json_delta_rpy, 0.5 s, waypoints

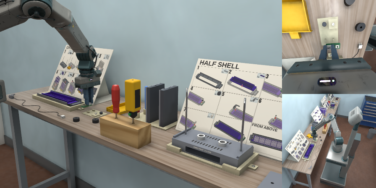R 505 -204 52, 1 0 -100, -100 -3 -1, 13. Base. Camera -267 -1297 442, 69 67 -26, 70 -72 -1

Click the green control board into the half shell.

{"arm": {"position": {"x": 8.3, "y": 86.2, "z": 16.0}, "rotation": {"roll": 0.3, "pitch": 0.1, "yaw": 0.0}, "grip": 0.00}}
